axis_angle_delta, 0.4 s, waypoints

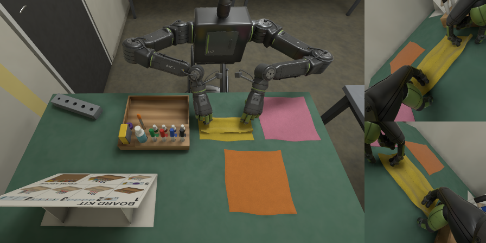R 482 -100 16, 0 -1 -100, 95 31 0, 35, tips 15 22 125, 24 72 125, 6 71 125, -10 40 66, -22 39 60. L 482 93 18, 0 -1 -100, -95 31 0, 34, tips 15 -22 124, 24 -71 125, 7 -72 125, -10 -40 67, -22 -39 60. Base. Camera 952 -188 760, -51 -2 -86, 0 100 -2

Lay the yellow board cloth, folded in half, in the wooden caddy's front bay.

right position: 0.0 0.0 -0.4; rotation: 0.07 0.86 -0.51 0.1; gripper: 3.4; thumb: 0.0 0.1 -0.1; index: 0.0 -0.1 0.0; middle: 0.0 0.0 0.0; ring: 0.0 0.1 0.0; little: 0.0 -0.1 -0.1
left position: 0.0 0.0 -0.4; rotation: 0.24 0.90 0.37 0.1; gripper: 3.4; thumb: 0.0 0.0 0.0; index: 0.0 0.0 0.0; middle: 0.0 0.0 0.0; ring: 0.0 0.0 0.0; little: 0.0 0.0 0.0
base: 0.0 0.0 0.0
